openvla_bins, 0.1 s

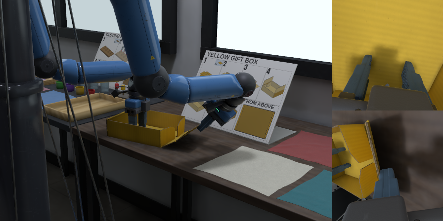R 123 55 1491, -52 60 61, 66 73 -17, 0. L -105 70 1630, 0 96 29, -50 25 -83, 50. Base. Camera 553, 1 -96 -29

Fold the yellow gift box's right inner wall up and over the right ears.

125 124 129 127 128 127 60 128 128 128 128 128 128 136 128 128 128
